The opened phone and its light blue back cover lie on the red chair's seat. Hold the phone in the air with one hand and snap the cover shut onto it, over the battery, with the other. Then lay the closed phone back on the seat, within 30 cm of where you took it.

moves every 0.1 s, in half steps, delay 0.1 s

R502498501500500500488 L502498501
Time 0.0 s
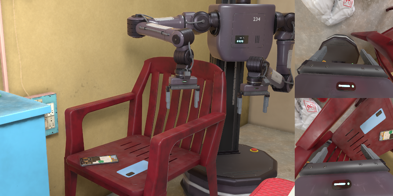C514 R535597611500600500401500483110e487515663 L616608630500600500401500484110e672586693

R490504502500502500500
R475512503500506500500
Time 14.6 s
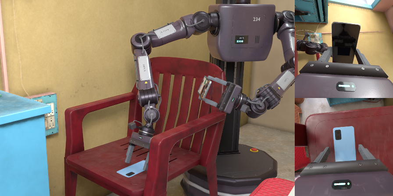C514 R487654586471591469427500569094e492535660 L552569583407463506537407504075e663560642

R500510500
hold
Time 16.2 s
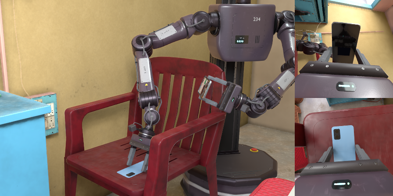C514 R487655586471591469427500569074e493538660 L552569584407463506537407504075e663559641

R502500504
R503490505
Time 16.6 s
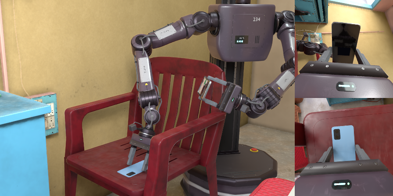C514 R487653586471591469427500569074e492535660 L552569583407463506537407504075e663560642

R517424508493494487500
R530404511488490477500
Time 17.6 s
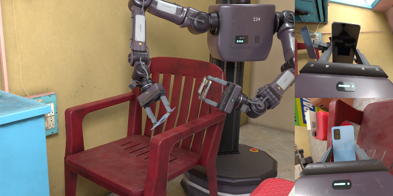C514 R516599589546570445433568530074e490487671 L552569584407463506537407504075e663559642

R588390486477470456500
R589394482477472458500
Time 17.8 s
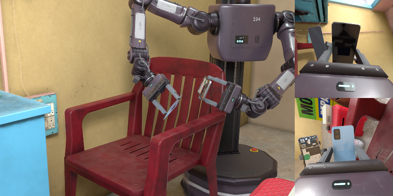C514 R528584587566552446446583514074e490486674 L552569584407463506537407504075e663559642

R590406480479476465500
R585424481483480473500
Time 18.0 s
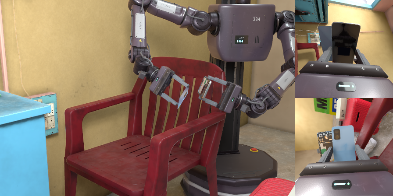C514 R535575585575541449454589505074e490487675 L552569584407463506537407504075e663559642

R569452484490488484500
R550480492496494492500
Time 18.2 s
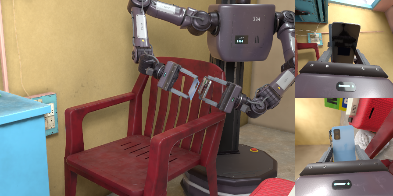C514 R546568583582531452463593496074e488491675 L552569583407463506537407504075e663559642

R525494497
R507498501
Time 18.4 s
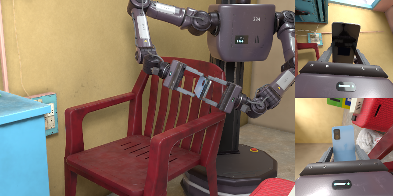C514 R549567582583529453464593496074e488492674 L552569583407463506537407504075e663560642

hold
hold
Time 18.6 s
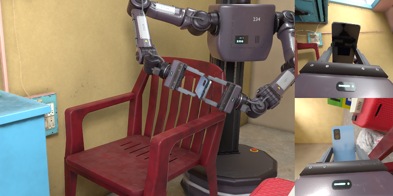C514 R549567582583529453464593496074e488492674 L552569583407463506537407504075e663560642

hold
R502498501
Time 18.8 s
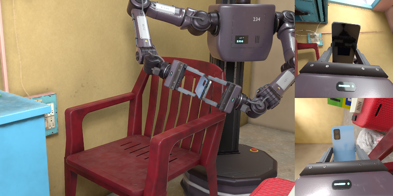C514 R549567582583530453464593496074e488492674 L552569584407463506537407504075e663560642

R504500501
R509502502
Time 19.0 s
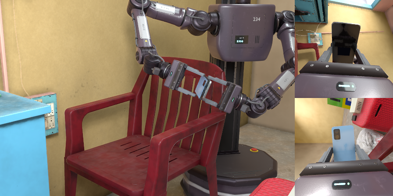C514 R549567582583530453464593496074e488492674 L552569584407463506537407504075e663560642

R512502502
R512502502
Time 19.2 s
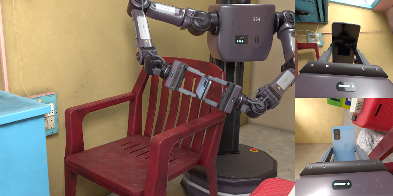C514 R550568582583530453464593496074e488492674 L552569583407463506537407504075e663560642

R513502500 L499496504
R513500500 L495494503
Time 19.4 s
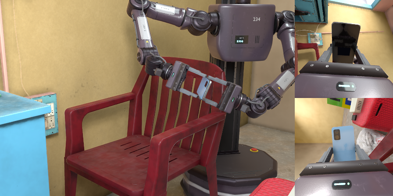C514 R551568582583530453464593496074e488493673 L552569583407463505537407504075e663560642

R516500500 L489492504
R518502499500500500500 L484490507
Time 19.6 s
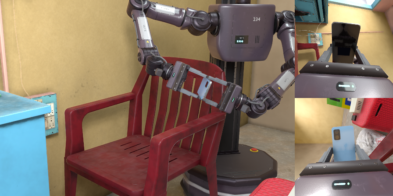C514 R551568581583530452464593496074e488493673 L553569583407463505537407504075e663559641

R521504499 L480488509
R524502502 L476484511
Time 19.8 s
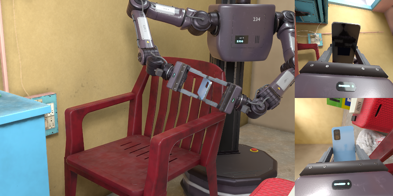C514 R551569581582530452464593496074e488494673 L553569582407463504537407504075e663559642

R526502503
hold
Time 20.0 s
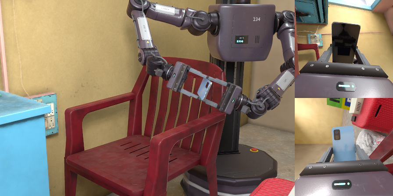C514 R551569581582530451463593496074e488494673 L553569582407463504537407504075e662559642

hold
hold
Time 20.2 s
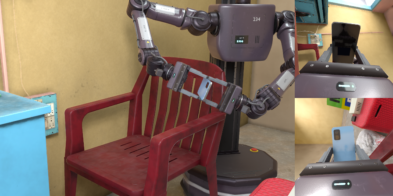C514 R551569581582530451463593496074e488494673 L553569582407463504537407504075e662559642

R519500505 L482484513
R514498508 L487488513
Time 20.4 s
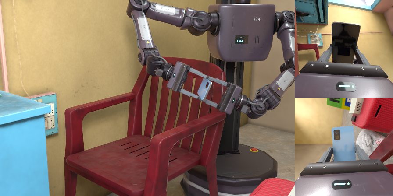C514 R551569581582530452464593496074e488494673 L553569582407463504537407504075e662559642

R508496506 L494490511
R502496507 L498494509
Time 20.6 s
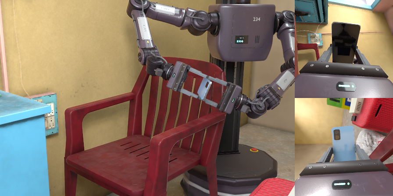C514 R551568581582530452464593496074e488493673 L553569583407463505537407504075e663559642

R499496504 L501496506
R497496503
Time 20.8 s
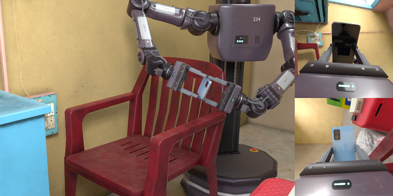C514 R551568582583530453464593496074e488493674 L552569584407463505537407504075e663560642

hold
hold
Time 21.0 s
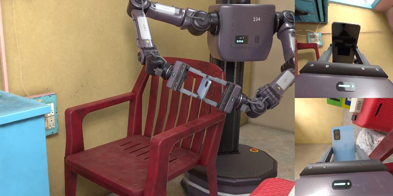C514 R551568582583530453464593496074e488493674 L552569584407463505537407504075e663560642

hold
R499496502500500500514
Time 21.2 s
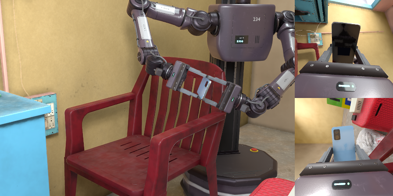C514 R551568582583530453464593496074e488493674 L552569584407463505537407504075e663560642

hold
hold
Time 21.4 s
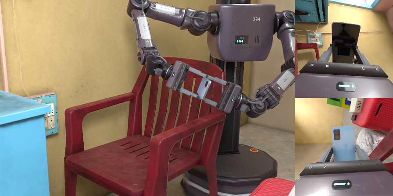C514 R551568582583530453464593496074e488493674 L552568584407463505537407503075e663560642

hold
hold
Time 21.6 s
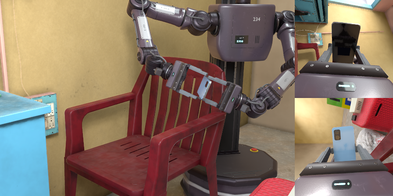C514 R551568582583530453464593496088e488493674 L552569583407463505537407504075e663560642

hold
R503498497
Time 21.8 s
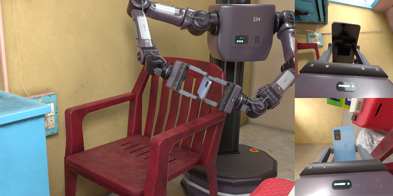C514 R551568582583530453464593496088e488493674 L552569584407463506537407504075e663560642

R503498484
R505498478
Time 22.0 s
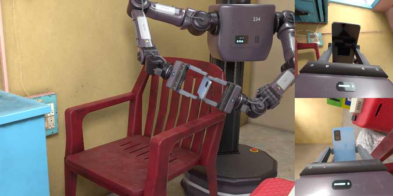C514 R551568580583530453464593496088e488494673 L552569584407463506537407504075e663560642

R511502483
R513502490
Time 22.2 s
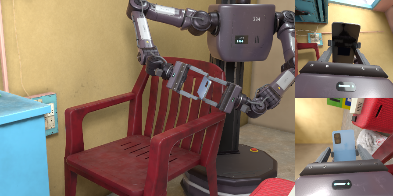C514 R552568578583530453464593496088e487496672 L552569583407463505537407504075e663560642

hold
hold
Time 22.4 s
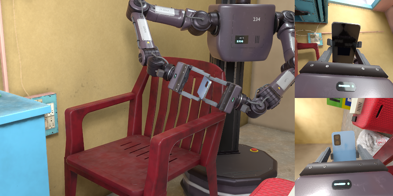C514 R553568577583530453464593496088e487497672 L552569583407463506537407504075e663560642

hold
hold
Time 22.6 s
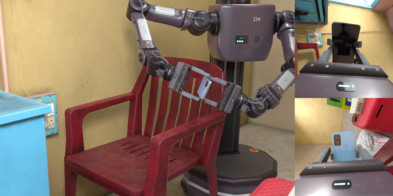C514 R553568577583530453464593496088e487497672 L552569584407463506537407504075e663560642

hold
hold
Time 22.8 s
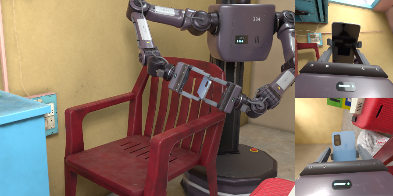C514 R553568577583530453464593496088e487497672 L552569584407463506537407504075e663560642

R502500504
hold
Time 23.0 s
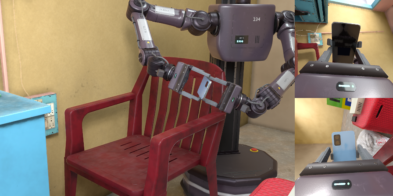C514 R553569577583530453464593496088e487497672 L552569584407463506537407504075e663560642

hold
hold
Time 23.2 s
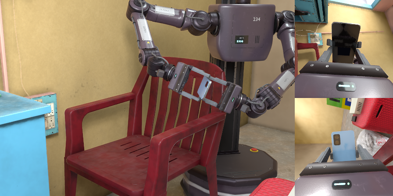C514 R553569577583530453464593496088e487497672 L552569584407463506537407504075e663560642

R502496501500500500492
hold
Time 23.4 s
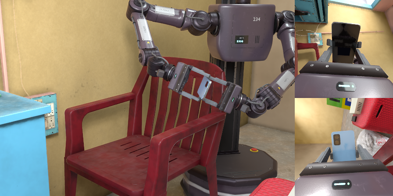C514 R553569577583530453464593496088e487497672 L552569584407463506537407504075e663560642

hold
hold
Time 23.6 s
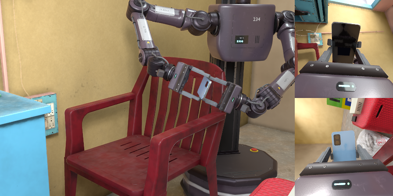C514 R553568577583530453464593496080e487497672 L552569584407463506537407504075e663560642

R500498503500500500492
hold
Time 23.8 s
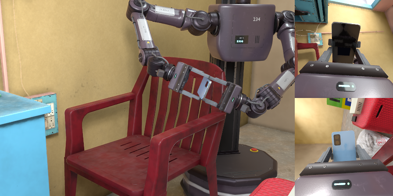C514 R553568577583530453464593496075e487497672 L552569584407463506537407504075e663560642

R502498501500500500492
hold
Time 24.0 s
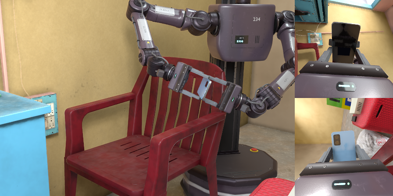C514 R553568577583530453464593496075e487497672 L552569584407463506537407504075e663560642

R500498503499500502492
hold
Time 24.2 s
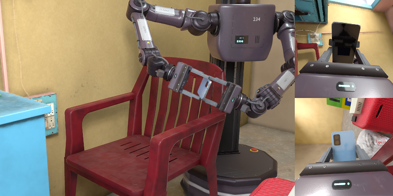C514 R553568577583530453464593496075e487497672 L552569584407463506537407504075e663560642

hold
hold
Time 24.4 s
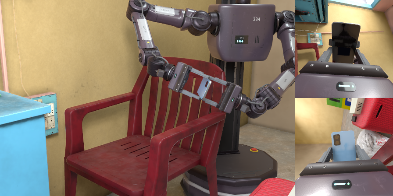C514 R553569577583530453464593496075e487496672 L552569584407463506537407504075e663560642

L502496501500500500520
hold
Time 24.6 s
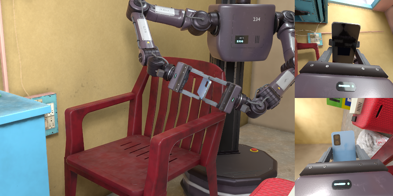C514 R553569577583530453464593496075e487496672 L552569584407463506537407504075e663559642

hold
hold
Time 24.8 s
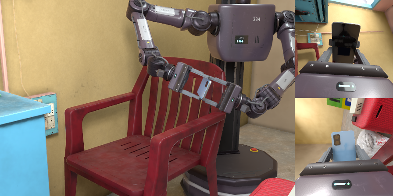C514 R552568577583530453464593496075e487496672 L552569584407463506537407504075e663559641

hold
R503496503
